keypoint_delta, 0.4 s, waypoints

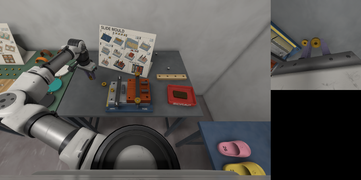R -292 533 491, -1 100 1, -92 -1 40, 31. Base. Head 0 54. Camera 604, 0 81 58, 100 0 0

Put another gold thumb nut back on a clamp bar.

R573463499473500531531501470 B500500500 E499500
